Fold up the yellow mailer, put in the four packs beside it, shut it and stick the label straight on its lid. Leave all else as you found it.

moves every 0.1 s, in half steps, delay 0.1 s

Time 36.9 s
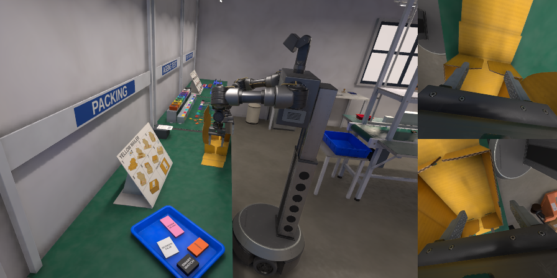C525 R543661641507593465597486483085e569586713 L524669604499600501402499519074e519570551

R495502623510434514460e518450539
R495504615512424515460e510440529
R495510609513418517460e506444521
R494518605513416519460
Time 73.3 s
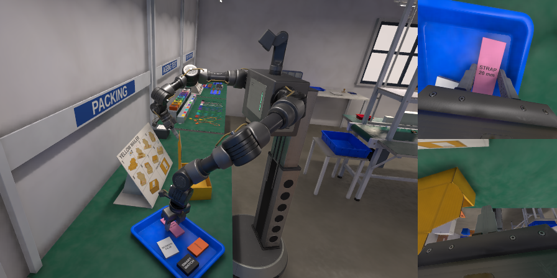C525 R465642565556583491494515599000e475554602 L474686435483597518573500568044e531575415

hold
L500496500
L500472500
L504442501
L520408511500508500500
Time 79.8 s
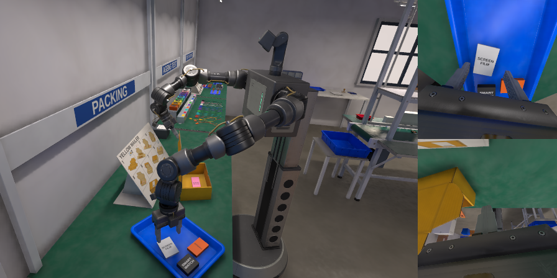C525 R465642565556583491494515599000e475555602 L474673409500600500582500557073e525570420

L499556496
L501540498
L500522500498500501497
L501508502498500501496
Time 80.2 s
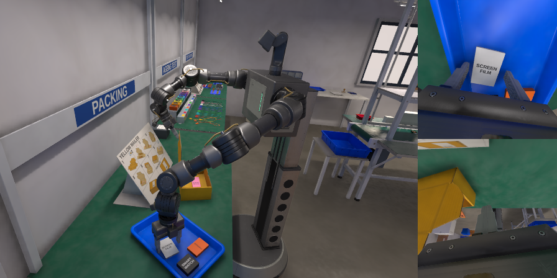C525 R465642565556583491494515599000e475555602 L474685409501600500582499557074e523580424

L500502500500500500497
hold
L500500500500500500497
hold
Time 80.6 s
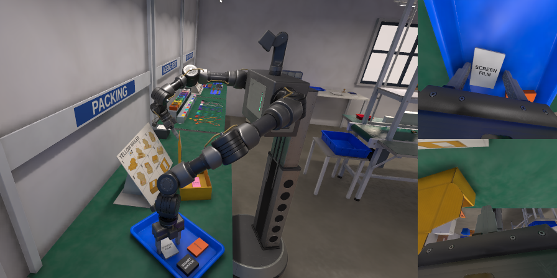C525 R465642565556583491494515599000e475555602 L474686409500600500582500557068e523581425

L500498500501500502497
L500498500
L500500500500500500497
hold
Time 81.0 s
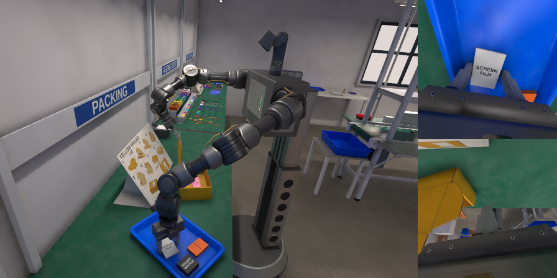C525 R465642565556583491494515599000e475555602 L474686409500600500582500557062e524581424

L500500500500500500497
hold
L502498499500500500497
hold
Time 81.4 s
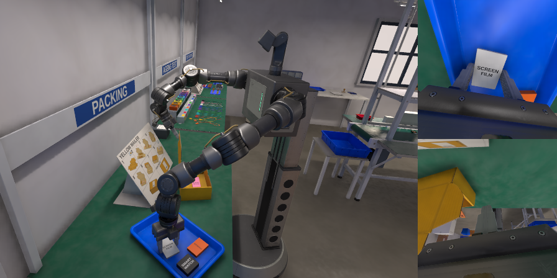C525 R465642565556583491494515599000e475555602 L474686409500600500582500557055e523581425

L500494500
L500472500
L502444506500502500500
L513416526500508500500
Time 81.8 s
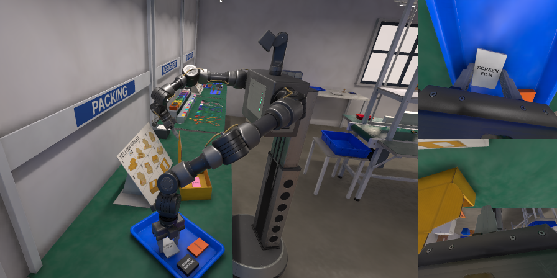C525 R465642565556583491494515599000e475555602 L474684409500600500582500557054e524579424

L528402553500516500500
L547414583500524500500
L561436606500528500500
L568454619501530498500
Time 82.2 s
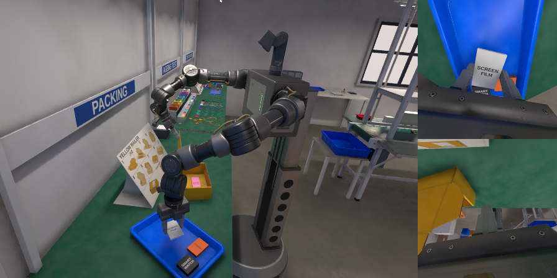C525 R465642565556583491494515599000e475555602 L480666420499600499588501547054e533562412

L567460621501530498500
L566460625501530498500
L565460623499528498500e484472510
L562464626499524498500e467478525
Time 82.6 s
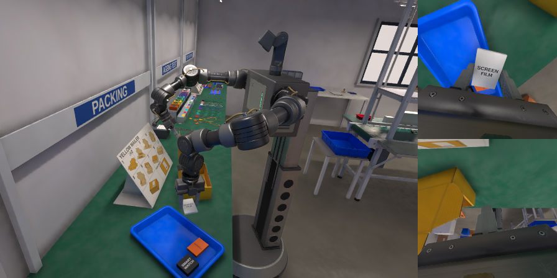C525 R465642565556583491494515599000e475555602 L492658441500600500595501531054e535558410

L551470631502520499500e450486546
L527486636501512498500e428496566
L504502640501506498500e413508593
L487514646e406516614
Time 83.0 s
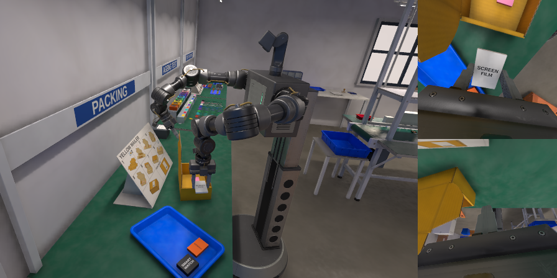C525 R465642565556583491494515599000e475555602 L502652466499600499598501517054e526555418

L482518643
L477516642
L479518640
L479516634
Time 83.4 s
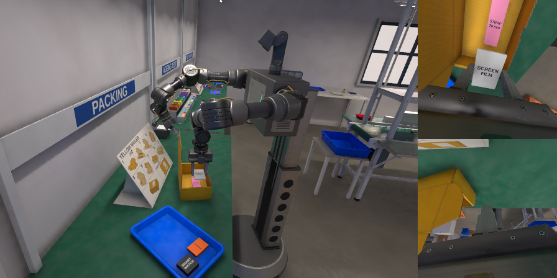C525 R465642565556583491494515599000e475554602 L498655494500600500599500516054e508559442

L482516621
L485522593
L490528563
L496520532
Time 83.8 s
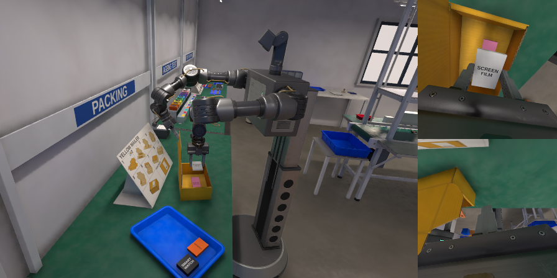C525 R465642565556583491494515599000e475554602 L495660520501600500599500517054e500565467

hold
L500502500
hold
hold
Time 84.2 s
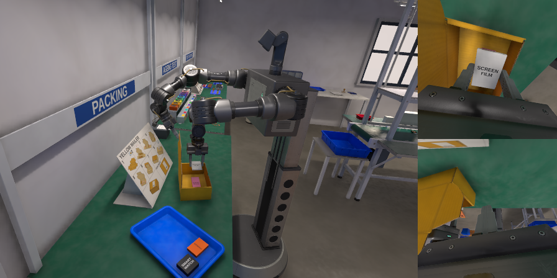C525 R465642565556583491494515599000e475554602 L494662523500600500599500517054e500566469

L500524500
L499550498
L501574498
L500580500
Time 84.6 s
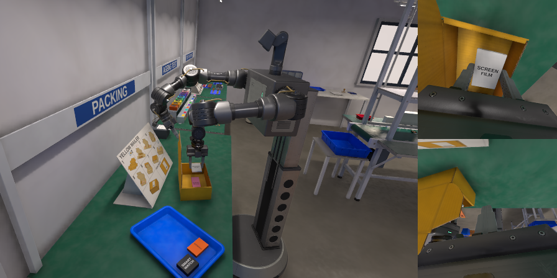C525 R465642565556583491494515599000e475555602 L494667523500600500599500516054e500570469

L502576499
L500558500
L500536500
L500522500501500502516
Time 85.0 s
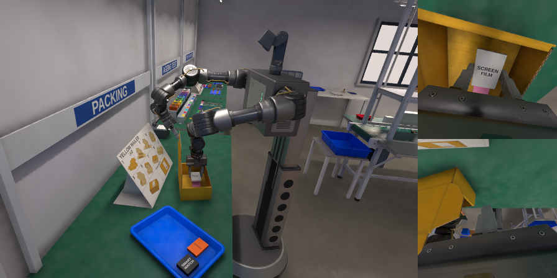C525 R465642565556583491494515599000e475554602 L494681522500600500599500516054e502580471

hold
L500502500500500500500
L500500500
L500494500
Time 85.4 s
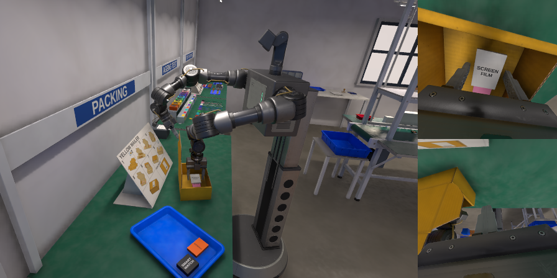C525 R465642565556583491494515599000e475554602 L494684522500600500599500517070e502582472

L500466500e493474496
L501434498500496500500e489448488
L505404486502478501500
L510394468504458501500
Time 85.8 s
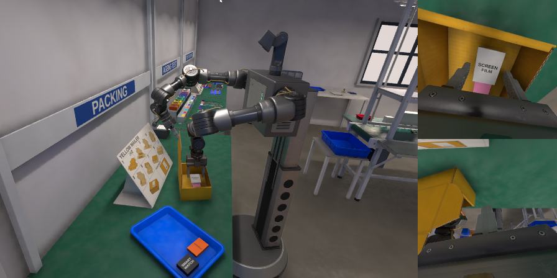C525 R465642565556583491494515599000e475555602 L494678522500600500598500517070e501577471

L518420433505442503500
L526460402507432502500
L532492386507426504500
L532504384507422504500
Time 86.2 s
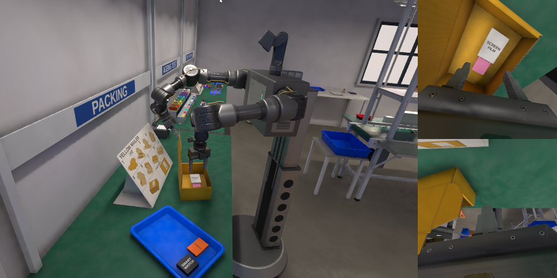C525 R465642565556583491494515599000e475555602 L497662511497600503586501551070e504568454

L533508388505420505500
L531508390503420505500e567504400
L530508393502420508500e569500408
L527508392502418508500
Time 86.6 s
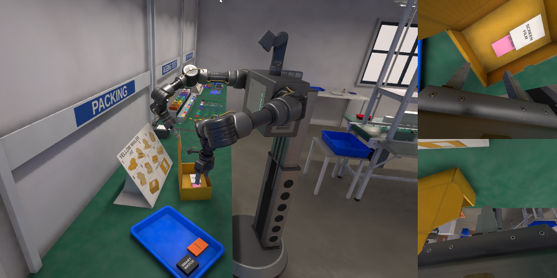C525 R465642565556583491494515599000e475555602 L504663485490599504541500591070e520570425

L523508391502420508500
L516508386500420508500
L505508387498422509500
L497508385496422509500
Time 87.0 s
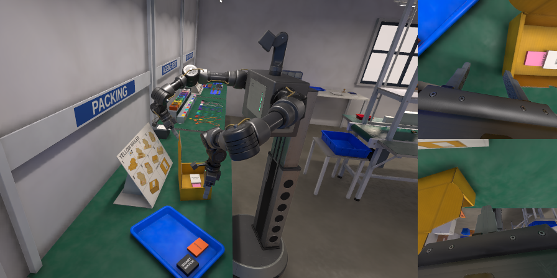C525 R465642565556583491494515599000e475555602 L508665466485599499493500600070e532570413

L492508382496424507500e559490458
L491508378496428507500e555488465
L489508373495434505500
L489508371495446505500
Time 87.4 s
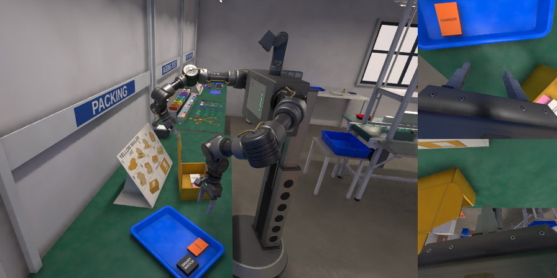C525 R465642565556583491494515599000e475555602 L506666443483598488444500583070e545569404

L488508377497468503500
L492510390499488502500
L494518415
L495524443
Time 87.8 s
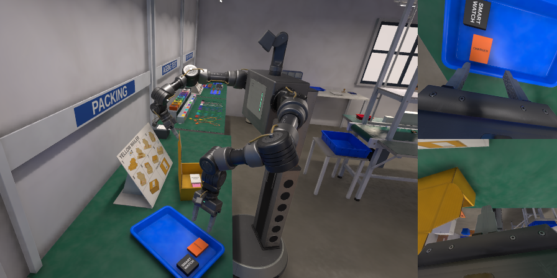C525 R465642565556583491494515599000e475555602 L504668418484597482424500565070e556568398

L497518472
L497506490
hold
hold
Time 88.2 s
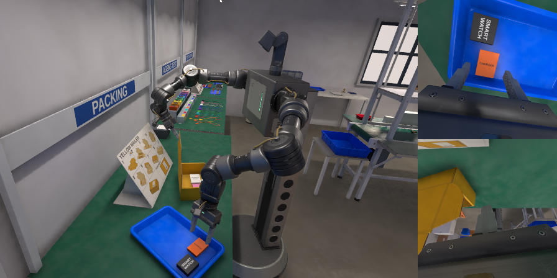C525 R465642565556583491494515599000e475555602 L503672410484597482424500566070e559570397

hold
L500528500
L498554501e480522511
L498566501
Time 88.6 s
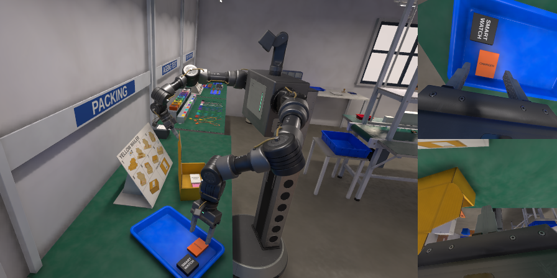C525 R465642565556583491494515599000e475555602 L503673410484597482424500565070e558570398

L498554501
L500538500
L502520501500500500497
L501508502
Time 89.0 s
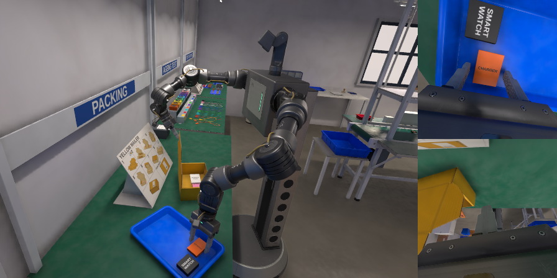C525 R465642565556583491494515599000e475555602 L503684410484597482424500565070e555576400

L500502500500500500496
L500500500
L500498500500500500497
hold
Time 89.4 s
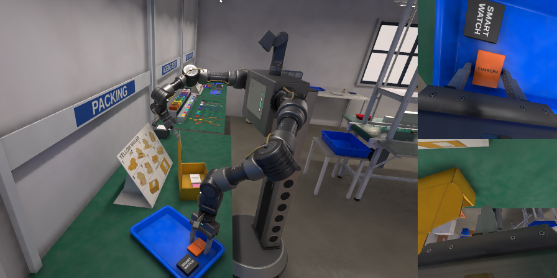C525 R465642565556583491494515599000e475555602 L503685410484597482424500565066e555576400

L500498500500500500497
hold
L500500500500500500497
hold
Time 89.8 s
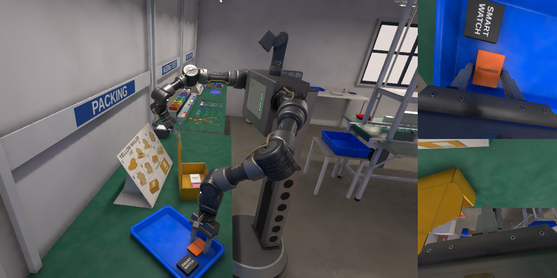C525 R465642565556583491494515599000e475555602 L503685410484597482424500566060e555576400

L500500500500500500497
hold
L501500502500500500497
hold
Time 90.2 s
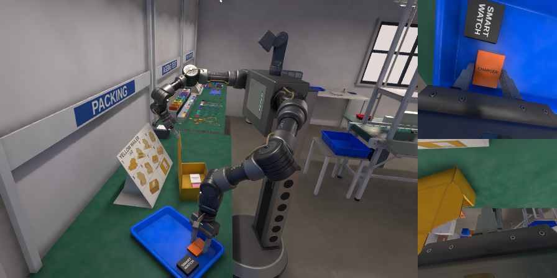C525 R465642565556583491494515599000e475555602 L503685410484597482424500566052e555576400

L500500500500500500497
hold
L500494500
L500470500
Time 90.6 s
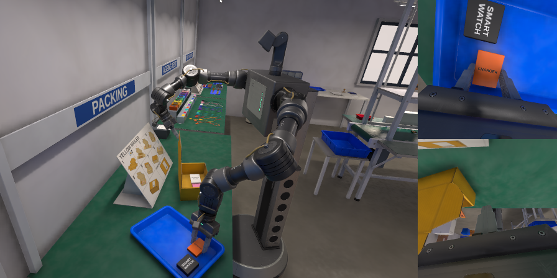C525 R465642565556583491494515599000e475555602 L503685410484597482424500565050e555576400

L499442504500504500500
L499418529500530500500
L497414561500558500500
L494436588500580500500
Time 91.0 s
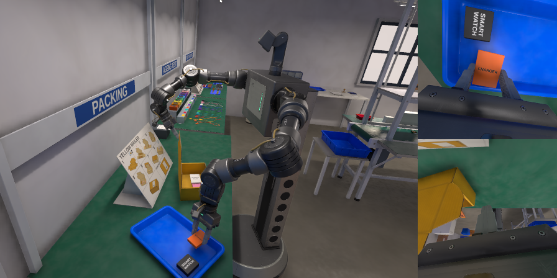C525 R465642565556583491494515599000e475555602 L503673414482597484433500575050e557571398

L492468603500588500500e485480504
L492486610500592500500e474494511
L492488610500594500500e470496512
L495488607500594500500e467500515
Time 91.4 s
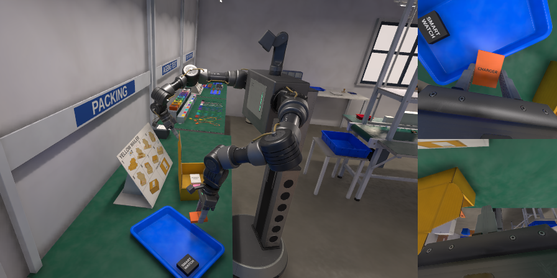C525 R465642565556583491494515599000e475555602 L501666434476597497487500599050e556567398

L495486607500594500500e458496519
L494488605500594500500e449496526
L493488607502594499500
L493490607501594498500
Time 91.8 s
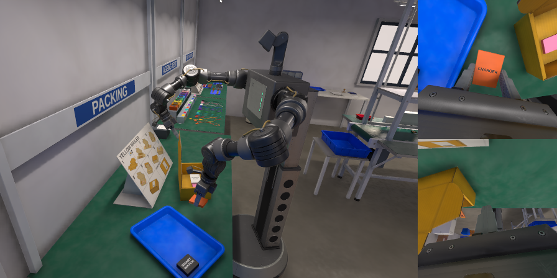C525 R465642565556583491494515599000e475555602 L501664455479597511550501587050e548566402

L492486612500594500500
L491486614500590500500
L492486620500584500500e408488576
L491486622500562500500
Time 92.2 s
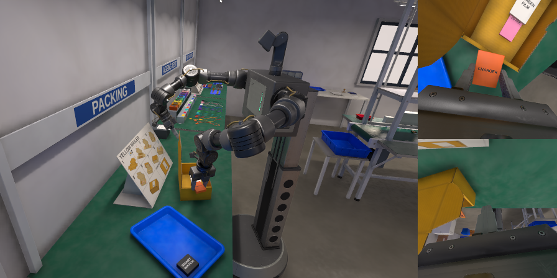C525 R465642565556583491494515599000e475555602 L499662477490597522592500540050e533566412

L492488620500536500500
L495500600502516499500
L496510571
L499512535
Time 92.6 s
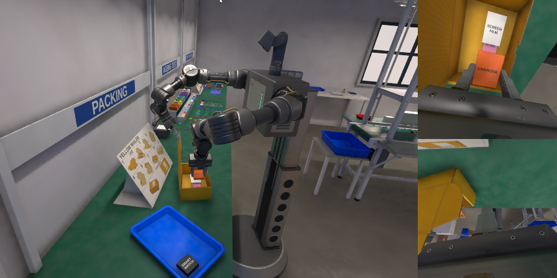C525 R465642565556583491494515599000e475555602 L498661499496597524599500516050e517565428

L499506513
hold
hold
hold
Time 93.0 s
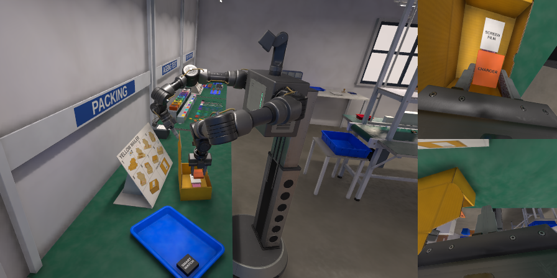C525 R465642565556583491494515599000e475555602 L498662502496597524599500517050e515567432

L500524500
L502550499
L502572499
L500578500
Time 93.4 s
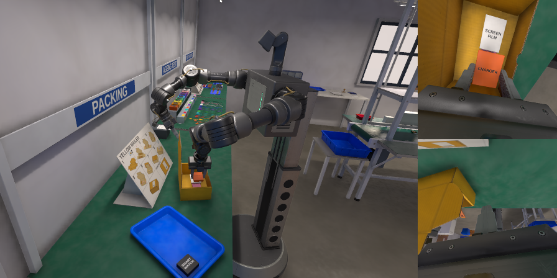C525 R465642565556583491494515599000e475555602 L498668502496597524599500517050e515571433

L500572500
L500556500e501534512
L502536499
L500522500500500500517
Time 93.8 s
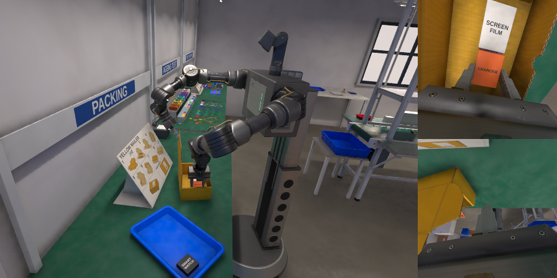C525 R465642565556583491494515599000e475555602 L498681502496597524599500517050e516581435

hold
hold
L502502499
hold
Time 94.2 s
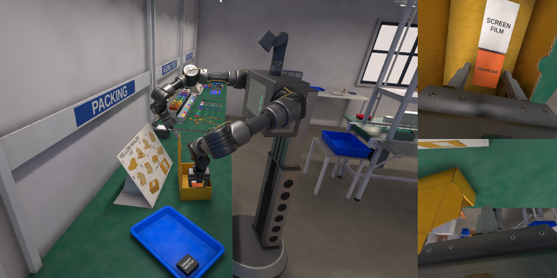C525 R465642565556583491494515599000e475555602 L497683502496597524599500517067e516582436

hold
L500494500
L500464500
L499430496
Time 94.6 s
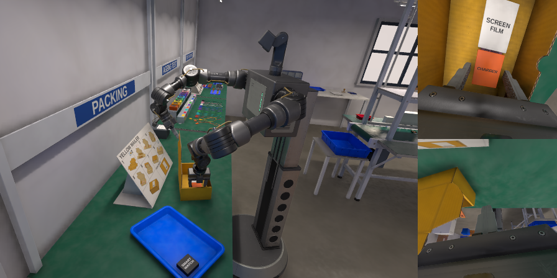C525 R465642565556583491494515599000e475555602 L498683502496597524599500517067e516582435

L498398476
L499394449500500500506
L500426407
L499470372
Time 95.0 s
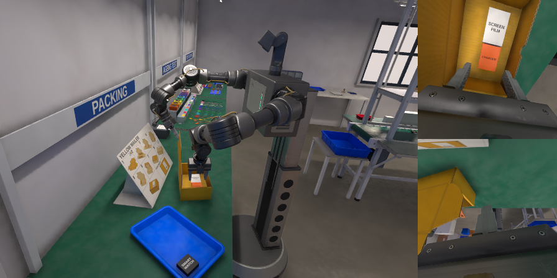C525 R465642565556583491494515599000e475555602 L497664495496597524599500517071e517570429

L498502350e584478412
L497512346498498501500e578484428
L498512352496490499500
L499510354491480498500
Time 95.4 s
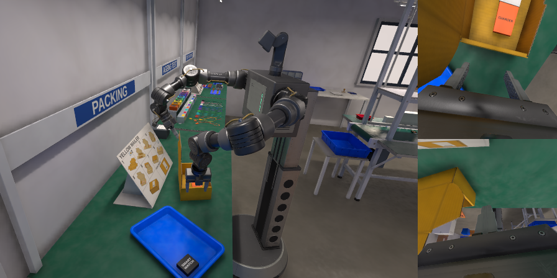C525 R465642565556583491494515599000e475555602 L497663466496597524598500518073e532564412

L496512352489466497500
L497512354484456494500
L499512354483450492500
L497512354483448490500e518496489
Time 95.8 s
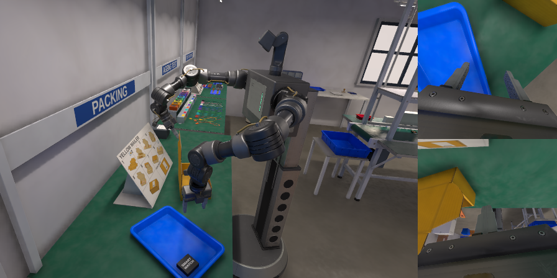C525 R465642565556583491494515599000e475555602 L496666437494599514591500541073e545563404

L497512356483448490500e507498496
L496510358485450490500e499502502
L497510364487460491500e491506506
L498512381492474494500
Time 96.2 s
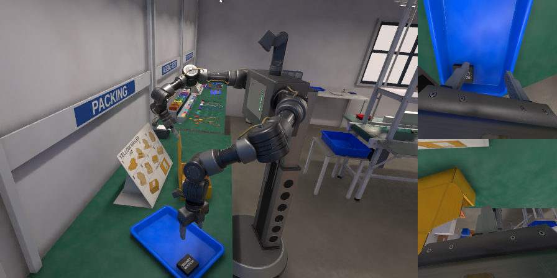C525 R465642565556583491494515599000e475555602 L495668408498600503572499570073e547563402

L498520407495486497500
L498524438
L498518469
hold
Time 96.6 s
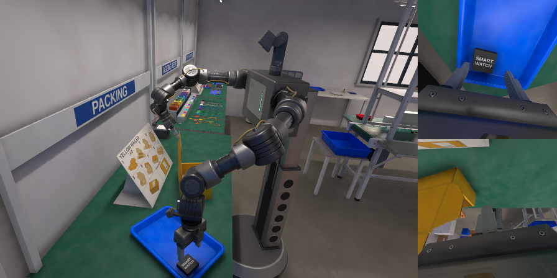C525 R465642565556583491494515599000e475555602 L495672391500600501565499576073e545566404

hold
hold
hold
L499528498
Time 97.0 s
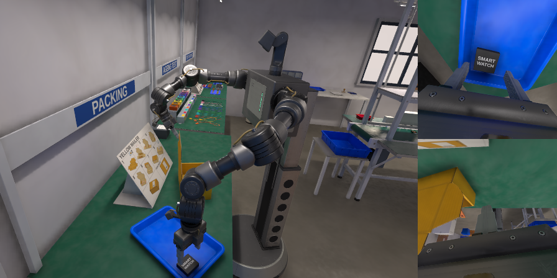C525 R465642565556583491494515599000e475555602 L495672391500600500565500576073e544567404

L499554498
L500566500
L498554501
L500538500
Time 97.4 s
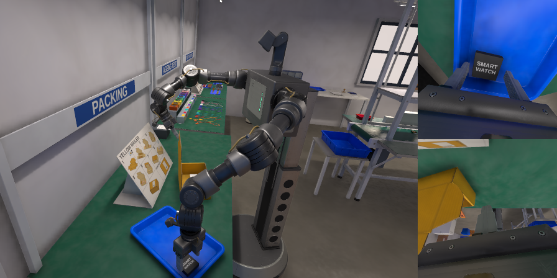C525 R465642565556583491494515599000e475555602 L495682391500600500565500576073e542573407

L500522500498500501497
hold
L501502502500500500496
L500500500500500500497
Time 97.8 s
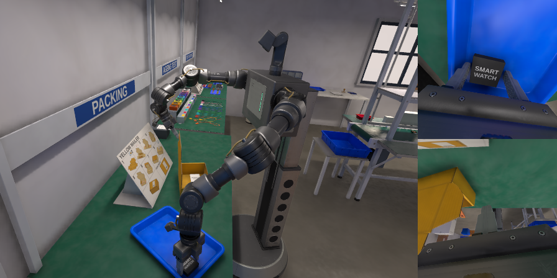C525 R465642565556583491494515599000e475555602 L495686391500600500565500576069e540577409

hold
L500500500500500500497
hold
L502498499500500500497
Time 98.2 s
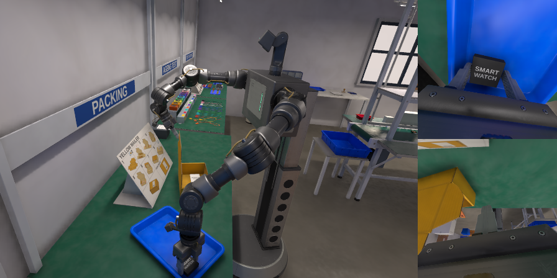C525 R465642565556583491494515599000e475555602 L495686391500600500565500576064e540577409

hold
L500498500500500500497
hold
L501500502500500500497
